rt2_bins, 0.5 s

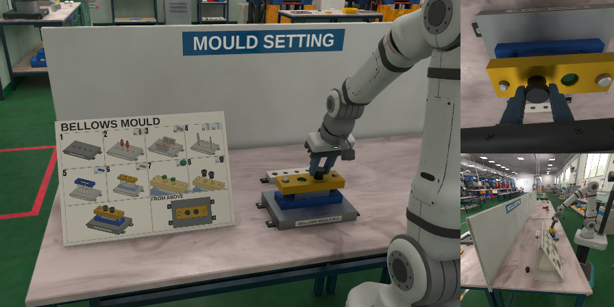R 250 -389 125, 17 -30 -94, 88 48 0, 31. Base. Camera 279 595 622, 19 -88 -43, -97 -22 2

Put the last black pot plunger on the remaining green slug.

0 128 128 132 128 128 128 153 128 128 128
